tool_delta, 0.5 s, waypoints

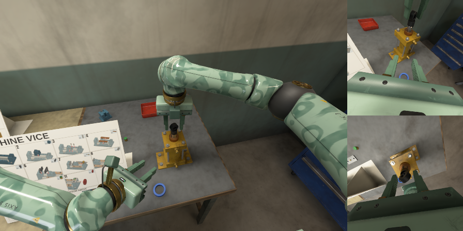R 2 397 362, -1 100 -1, 100 1 3, 42. L -85 446 226, 46 49 74, 85 0 -53, 36. Base. Head -13 44. Camera 620, 0 69 72, 100 0 0

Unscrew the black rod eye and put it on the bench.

R500500500501501622466 L501500500500502500500 B500500500 E499500
